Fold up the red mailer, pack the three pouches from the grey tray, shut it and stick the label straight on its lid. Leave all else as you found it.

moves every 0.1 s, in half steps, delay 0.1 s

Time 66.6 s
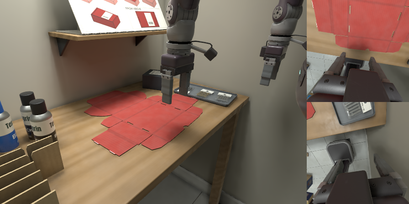C525 R607558424500600500566500575094e611432410 L517561384499600500566500575073e532443350

R379526498500498500500 L390528476504500506500
R377524497500496500500 L390526476506500506480
R377524495 L390526476506500508500
R375526497501496503500 L388526476506500508484
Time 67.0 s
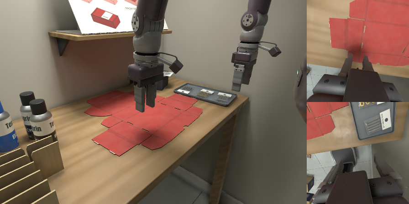C525 R582564424501600500565499576094e592438410 L494567379497600504566499575033e519449347

R375528497 L390526474504500508500
R375526497 L396526476504500506492
R375526497499496502500 L409522481504500506500
R377526497 L425516484
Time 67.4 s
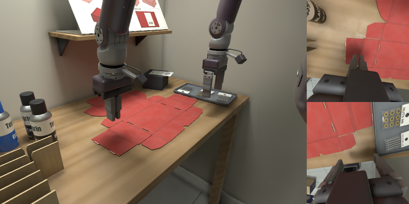C525 R552570424501600500563499578094e571449405 L469574374493599507566499575008e503460341

R379526498 L447510489503500505500
R377528497501496503500 L465508493
R381532497 L482502496
R394536497 L495500496499500502503
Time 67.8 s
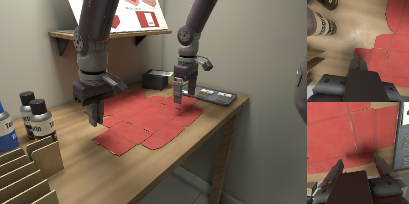C525 R529576423502600500562499579094e561458402 L461576372491599509566499575008e500463339

R420542499499498504500 L501498498500500500503
R449546500 L504498499500500500497
R475542498
R494532498
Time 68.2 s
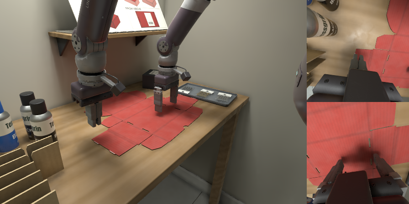C525 R514585423501600500561500579094e553474400 L460576372491599508566500575006e499464338

R500522500
R502518501
R502516501 L500498500
hold
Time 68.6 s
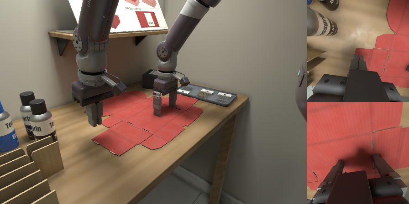C525 R514588423500600500561500579094e553478399 L461576372491599509566500575006e500464339

hold
hold
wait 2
L501498503
hold
